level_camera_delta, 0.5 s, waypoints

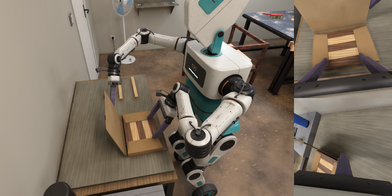R -200 701 776, -6 81 -59, -30 55 78, 0. L 21 752 672, -51 85 -11, -19 1 98, 126. Base. Camera 1666, -1 64 77, 100 1 0

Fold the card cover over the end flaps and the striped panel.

R564495484520502481500 L501513499502501497501 B500500500
